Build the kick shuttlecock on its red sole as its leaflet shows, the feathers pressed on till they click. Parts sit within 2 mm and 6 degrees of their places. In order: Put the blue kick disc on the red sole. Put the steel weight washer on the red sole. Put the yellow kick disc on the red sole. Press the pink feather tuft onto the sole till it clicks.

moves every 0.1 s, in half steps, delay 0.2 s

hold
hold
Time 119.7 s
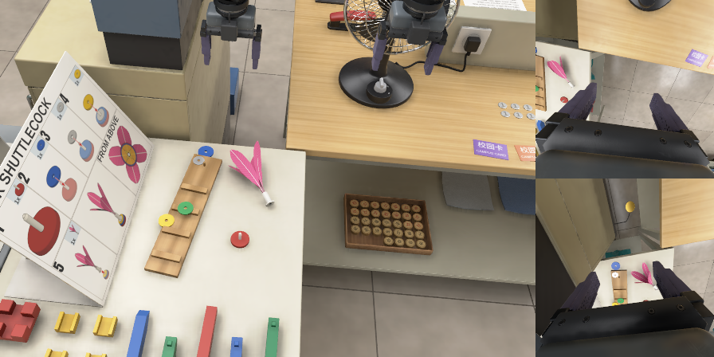C551 R489678471500600500600500495094e542639543 L575660451500600500600500495094e639633507

Le510498484
Le515494473
Le515492473
Le511492477
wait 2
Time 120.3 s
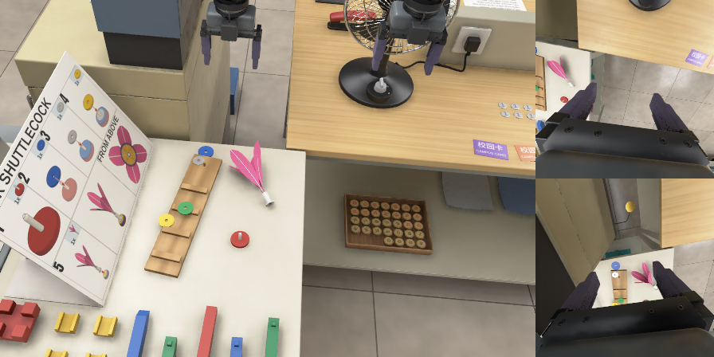C551 R489678471500600500600500495094e542639543 L575660450500600500600500495094e642632503

hold
B503496502
B510487508
B520476516
B528465522
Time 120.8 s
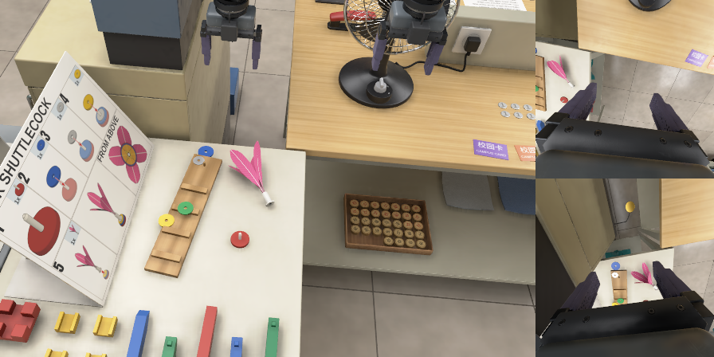C551 R489678471500600500600500495094e541639542 L575660450500600500600500495094e642632501

B534459526
B536457528
B534459526
B528465522
B520474517
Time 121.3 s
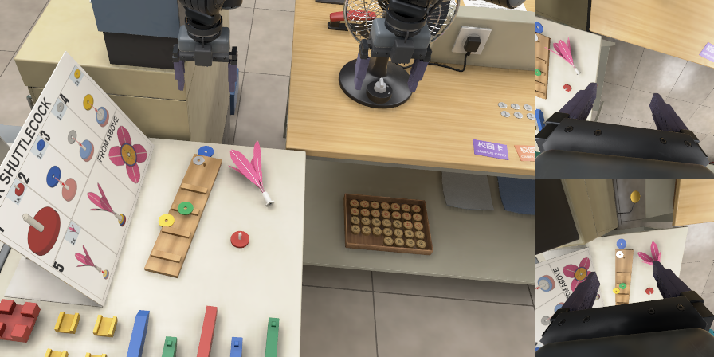C551 R476678447500600500600500503094e523639523 L563660434500600500600500503094e626632490

B511486509
hold
hold
hold
hold
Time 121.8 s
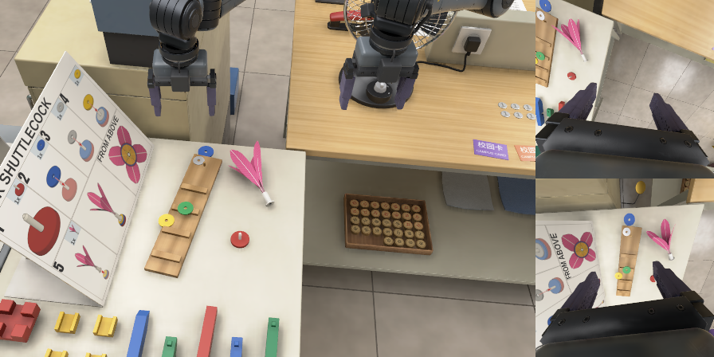C551 R468678431500600500600500508094e511639510 L556659423500600500600500509094e617632482

hold
hold
R502518509500504500460 L513500487
R505538519500506500460 L527500473
R509560531500510500460 L546500458
